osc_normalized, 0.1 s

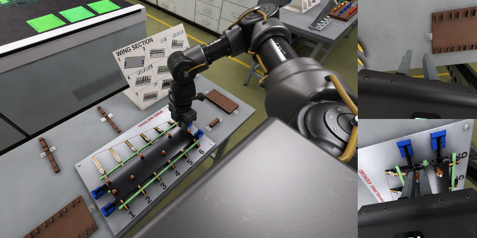R 430 -326 919, 0 -1 -100, -100 -7 0, 11. L 370 449 973, 0 0 -100, -29 -96 0, 26. Base. Camera 107 -46 1516, 48 -39 -79, -63 -78 0

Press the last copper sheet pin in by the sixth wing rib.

[0.000, 0.000, 0.000, 0.000, 0.000, 0.000, 0.99, 0.000, 0.000, 0.000, 0.000, 0.000, 0.000, 0.53, 0.000, 0.000, 0.000]
